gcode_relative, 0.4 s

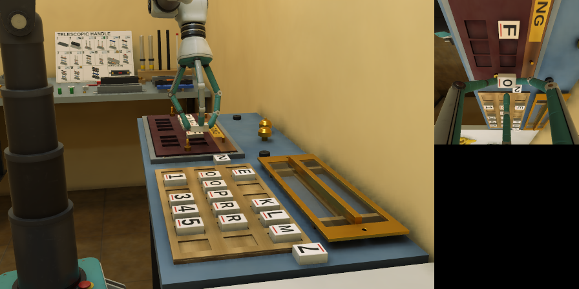R 374 -220 79, -7 -38 -92, 78 -60 19, 41, tips 0 -29 199, 24 16 199, -19 11 198. Base. Camera 26 -1263 360, 34 90 -29, 94 -35 0

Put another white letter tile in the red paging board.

G91 G1 X9.2 Y39.2 Z-29.1 A-0.9 B-0.2 C-0.1 S25.6
M100 (index) 1.0 -1.2 -0.6
